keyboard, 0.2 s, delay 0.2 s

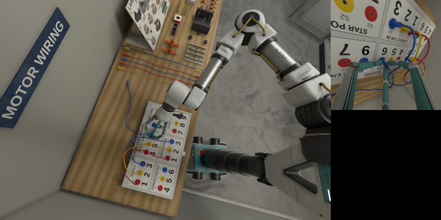R 20 774 62, -32 80 -51, -42 -60 -68, 13, tips 0 -18 200, 10 4 198, -10 4 198. Base. Camera 847, 11 96 24, 99 -12 0

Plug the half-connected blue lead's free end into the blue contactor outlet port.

> d2 r5 w4 z7 index -2 -1 0 middle 2 -2 0
